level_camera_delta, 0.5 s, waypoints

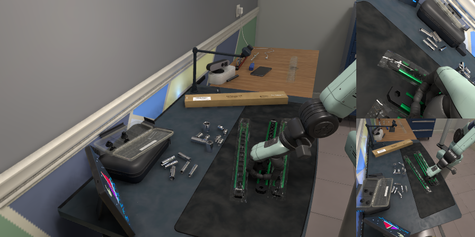R 211 550 639, 0 100 0, -93 0 35, 0, tips 18 38 105, 19 51 106, 6 45 63, -10 41 57, -22 40 51. Camera 561, -3 47 88, 100 5 0

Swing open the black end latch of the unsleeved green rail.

R497484495500500500501t499504502i499499502m500499512r500498510l501498509
